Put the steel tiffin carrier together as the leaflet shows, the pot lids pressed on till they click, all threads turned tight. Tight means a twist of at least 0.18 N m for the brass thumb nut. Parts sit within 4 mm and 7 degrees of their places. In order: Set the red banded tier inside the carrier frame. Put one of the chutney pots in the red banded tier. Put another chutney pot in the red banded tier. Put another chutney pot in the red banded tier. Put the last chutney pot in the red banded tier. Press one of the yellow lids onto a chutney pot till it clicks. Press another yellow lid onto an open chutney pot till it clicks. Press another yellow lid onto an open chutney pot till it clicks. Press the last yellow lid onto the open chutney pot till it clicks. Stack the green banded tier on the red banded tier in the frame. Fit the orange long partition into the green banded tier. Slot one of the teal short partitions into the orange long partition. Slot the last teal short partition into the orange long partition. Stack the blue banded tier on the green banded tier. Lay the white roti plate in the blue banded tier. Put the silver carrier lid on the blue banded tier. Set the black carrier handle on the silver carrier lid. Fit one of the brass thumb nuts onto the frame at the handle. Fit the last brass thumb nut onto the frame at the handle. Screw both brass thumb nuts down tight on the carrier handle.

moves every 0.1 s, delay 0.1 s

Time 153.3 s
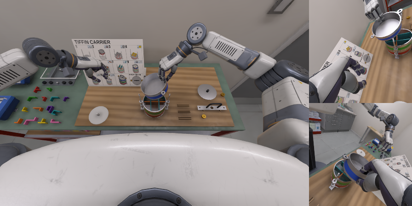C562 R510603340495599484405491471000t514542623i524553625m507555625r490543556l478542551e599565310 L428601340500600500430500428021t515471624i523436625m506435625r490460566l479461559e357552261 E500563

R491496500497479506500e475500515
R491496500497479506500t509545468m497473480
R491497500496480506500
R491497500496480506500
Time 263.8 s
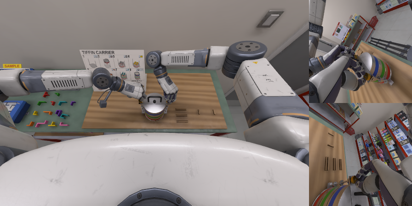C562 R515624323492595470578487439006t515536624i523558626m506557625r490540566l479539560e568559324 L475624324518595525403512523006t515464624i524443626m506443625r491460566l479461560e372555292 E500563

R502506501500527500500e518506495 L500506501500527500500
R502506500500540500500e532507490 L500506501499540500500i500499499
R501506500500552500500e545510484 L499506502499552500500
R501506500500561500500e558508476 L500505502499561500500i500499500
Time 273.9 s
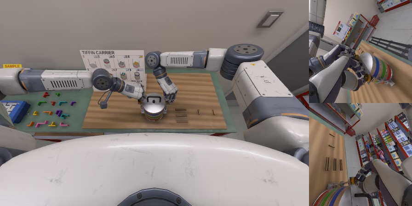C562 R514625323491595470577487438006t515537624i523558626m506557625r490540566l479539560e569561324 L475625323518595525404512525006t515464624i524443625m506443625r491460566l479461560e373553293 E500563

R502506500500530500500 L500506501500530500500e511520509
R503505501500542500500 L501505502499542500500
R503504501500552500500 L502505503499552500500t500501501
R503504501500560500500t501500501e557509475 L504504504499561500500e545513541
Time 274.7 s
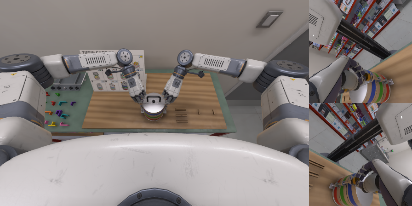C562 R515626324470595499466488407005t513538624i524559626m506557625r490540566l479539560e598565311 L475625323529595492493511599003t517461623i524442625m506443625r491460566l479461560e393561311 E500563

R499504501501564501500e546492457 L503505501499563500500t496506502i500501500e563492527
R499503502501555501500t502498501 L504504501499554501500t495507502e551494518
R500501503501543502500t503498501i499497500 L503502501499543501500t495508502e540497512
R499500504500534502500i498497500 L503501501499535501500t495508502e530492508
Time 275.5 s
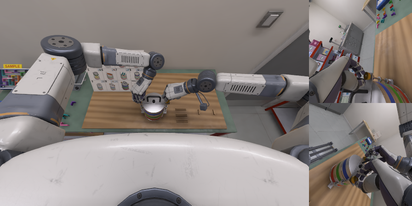C562 R515625324483595525402487482008t516535625i524559626m506557625r490540566l479539560e620559292 L476625322507595470581512557009t513467625i524442625m506443625r491460566l479461560e424555324 E500563

Ri499495498
hold
Rt499500500
Ri499495498
L500501501i501499500
R501495501t500487500i499508498m500513500 L500495501e501494501
R501486501t500476500i499521498m500525500 L501485501500499501500e499488501
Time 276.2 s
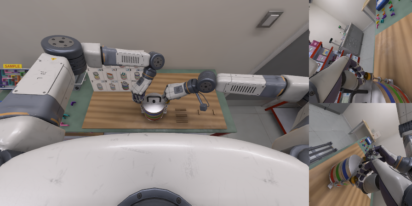C562 R515625324483595525402487482007t515536624i524559626m506557625r490540566l479539560e620559291 L476625322507595470582512557006t515464625i523443626m506443625r491460566l479461560e424555324 E500563

R500473501t500471500i499532499m500529500 L502476501500497502500e498484501
R500462499i501523501m500523500 L503473501500493503500e499483501
R498461498500502499500i501510501m500515500e502489498 L503474502500488504500e502477501
R498469496500505498500m500503500e504486498 L504478504500483506500e502479502
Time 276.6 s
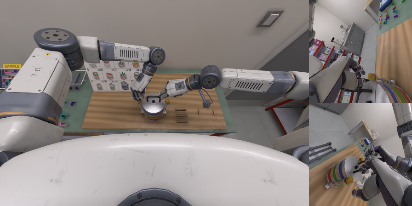C562 R515614324483595526402487482068t515506624i523589625m506589625r490540566l479539560e621554290 L476616323506595470578514561007t515464625i524442626m506443625r491460566l479461560e424547325 E500563

R499484493499508497500m500499500 L506483505500481506500e504486501
R500494491499512496500 L507488506500480507500e501493500
R499502488498515496500 L506491506500480507500
R498506487499516496500m500499500 L506494505500480507500
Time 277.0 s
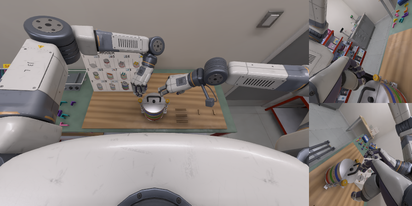C562 R515608322489596526401491492071t515504624i524589625m506590625r490540566l479539560e622552290 L478610324505596472561519577007t515464625i524442626m506443625r491460566l479461560e425544325 E500563

R498506489499513496500 L506496504500480506500
R499503494500508498500 L506497505500480506500
L506498506500480506500e497499499
R500501500500501500500 L506499505500480506500e496498499
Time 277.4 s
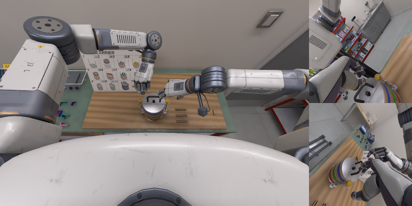C562 R515610317498596527401495510070t515504624i524589625m506590625r490540566l479539560e621554291 L481608327504596473533524591007t515464625i524442626m506443625r491460566l479461560e424544325 E500563

L506500505500480506500e495501499
R500501499500501499500 L506502505500480506500e493506499
L506503505500480506500e494506499
R500500499500501500500 L506503505501479506500e493502499
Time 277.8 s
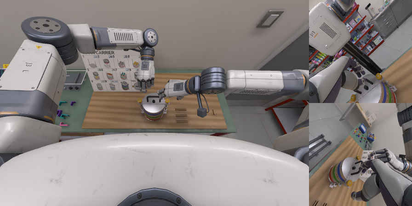C562 R515610317499596527401496511070t515504624i524589625m506590625r490540566l479539560e620555292 L483608329503597474505526596007t515464625i524442626m506443625r491460566l479461560e422545324 E500563

R500501500500501500500 L506504505501480506500
L506506505501480505500
R500501499 L506508505501480505500
R500501499500501500500 L506509505501479505500
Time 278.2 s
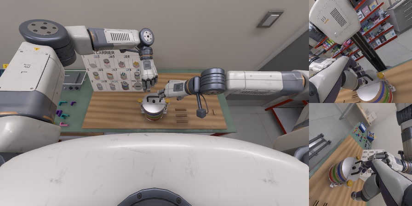C562 R515611317499596527401496512070t515504624i524589625m506590625r490540566l479539560e620555292 L486610331502597476477524594007t515464625i524442626m506443625r491460566l479461560e419546324 E500563

L506510505501480506500e492499498
L506512505501480506500e491504497
R500500499500501499500 L506514505501480505500e490508497
L506519505501480505500e491508497
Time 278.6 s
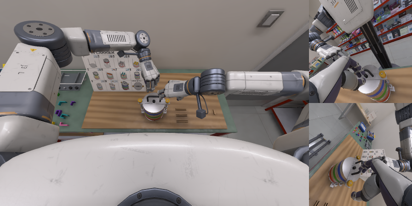C562 R515610317499596527401496513070t515504624i524589625m506590625r490540566l479539560e620555292 L488614333500597477451520585007t515464625i524442626m506443625r491460566l479461560e416548323 E500563

R499502499500501500500 L505524504501482504500
R500501500500501500500 L504529503501485504500
L503531502501489502500
R500500499500501500500 L502529502
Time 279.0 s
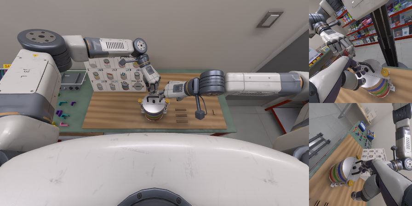C562 R515611317501596527401497514070t515504624i524589625m506590625r490540566l479539560e620556292 L490624334500598478432516571007t515464625i524442626m506443625r491460566l479461560e415553322 E500563

L501521501
L500511500500500500500
Le502499501
hold
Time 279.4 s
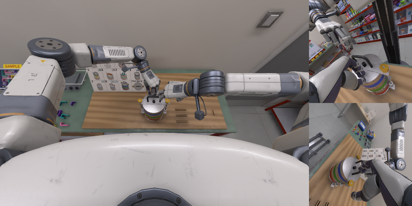C562 R515611316501596527401497515070t515504624i524589625m506590625r490540566l479539560e620556292 L490630335500598479429515569005t516462624i524442626m506443625r491460566l479461560e415556322 E500563

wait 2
Lt499502500
Lt499503500
L500506499
L500508499t499503501
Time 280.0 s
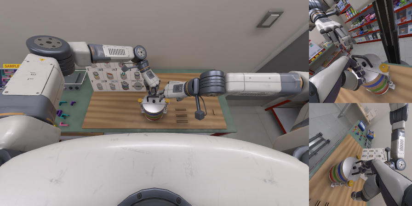C562 R515611316501596527401497515070t515504624i524589625m506590625r490540566l479539560e620556292 L490630335500598479429515569005t516462623i524442626m506443625r491460566l479461560e415555322 E500563

L500511499
L501513498t498504502
L501514498i500501500
R501501502 Lt499499500i499503499m500503499r500500499l500500499
Lt500494498i499505498m500505498r500500497l501500497
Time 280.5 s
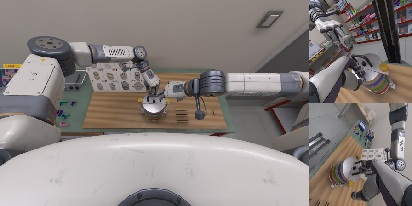C562 R515611317501596527401497515070t515504624i524589625m506590625r490540566l479539560e621556293 L490630336501598480429515569003t516461623i524443626m506442625r491460566l479461560e416555323 E500563

L501514497
Lt499499500r500500497l501499497
Lt499499500r500500497
Rt500498500i499503500m500494499 Ll500500498
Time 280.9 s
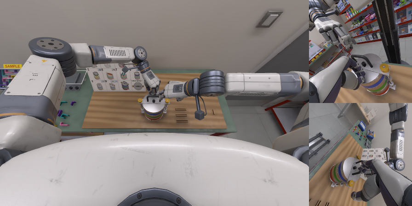C562 R515611317501596527401496515070t515504624i524589625m506590625r490540566l479539560e620556293 L491631335501598479429516569000t517455621i524445624m506447622r491460562l479460556e415556323 E500563

Rt500493501i496508501m499478491 Lr499500497l500500498
Rt500488500i494513500m499459469 Ll500500498
Rt500487498i493512498m500464456 Lr500499497l500499498
Rm501481463
